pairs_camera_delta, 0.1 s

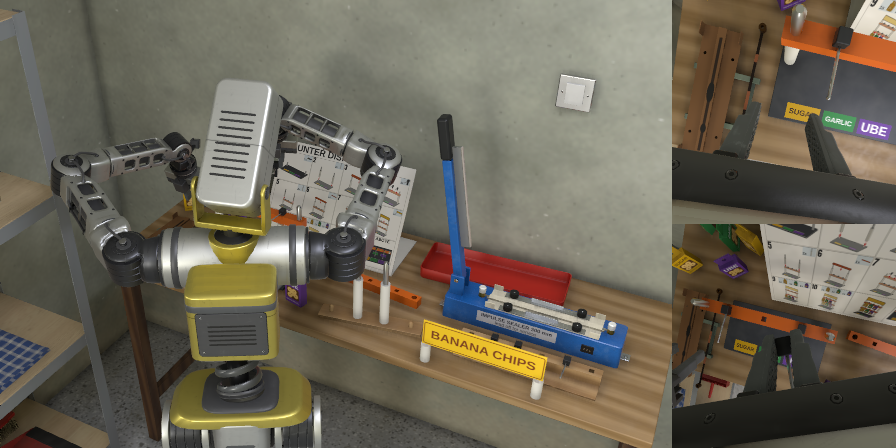R -158 -162 2043, -6 53 85, 100 8 2, 15. L -379 -70 2123, 10 59 80, 89 31 -34, 47. Base. Camera 1294, 0 -84 -54

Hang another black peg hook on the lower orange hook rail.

R: position x=-28 y=+27 z=+28 rotation rx=+1.5 ry=+9.1 rz=+3.8 grip=-14 | L: position x=-34 y=+18 z=-19 rotation rx=+2.8 ry=-0.3 rz=+0.3 grip=+3 | base forward=+0 left=+0 turn_left=+0.0
